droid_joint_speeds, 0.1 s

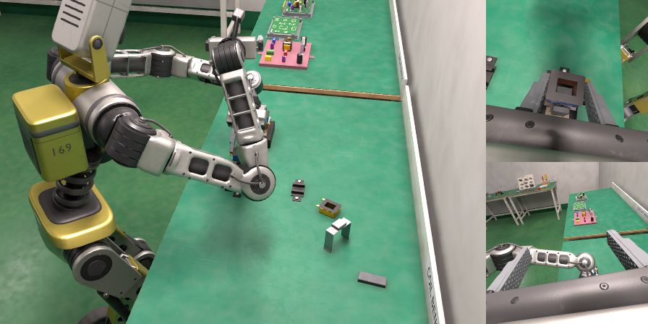R joints 57 23 -14 131 -117 83 14, 426 -54 426, 60 77 -21, 79 -61 5, 110. L joints 76 7 -86 60 -54 80 -88, 420 -89 106, -52 -55 -65, -72 69 0, 50. Torso joints 388. Base. Camera -275 -1150 972, 45 68 -58, 84 -55 0

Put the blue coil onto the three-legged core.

[0.00, 0.00, 0.00, 0.00, 0.00, 0.00, 0.00, 0.00, -0.02, -0.01, -0.01, -0.02, -0.01, -0.01, -0.02, 0.62, 0.000, 0.000, 0.000, 0.00]
